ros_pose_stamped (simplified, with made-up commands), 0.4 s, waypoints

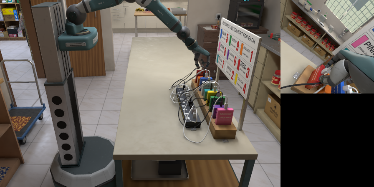R 786 -125 149, 5 -2 -100, 98 -17 5, 15, tips 15 26 124, 15 68 125, 7 43 74. Base. Camera 371 -1413 639, 3 89 -45, 100 -4 -1
pose: {position: {x: 0.7856, y: -0.1253, z: 0.1486}, orientation: {x: 0.766, y: 0.642, z: 0.012, w: 0.024}}
gripper: {position: 0.0149}
thumb: {thumb_x: 0.0155, thumb_y: 0.0258, thumb_z: 0.1241}
index: {index_x: 0.0155, index_y: 0.0683, index_z: 0.1252}
middle: {middle_x: 0.0065, middle_y: 0.0431, middle_z: 0.0744}
base: {forward: 0.0000, left: 0.0000, turn_left: 0.000}

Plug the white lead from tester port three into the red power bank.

pose: {position: {x: 0.7856, y: -0.1181, z: 0.1525}, orientation: {x: 0.763, y: 0.645, z: 0.010, w: 0.021}}
gripper: {position: 0.0157}
thumb: {thumb_x: 0.0157, thumb_y: 0.0247, thumb_z: 0.1240}
index: {index_x: 0.0154, index_y: 0.0679, index_z: 0.1252}
middle: {middle_x: 0.0056, middle_y: 0.0443, middle_z: 0.0779}
base: {forward: 0.0001, left: 0.0000, turn_left: 0.000}
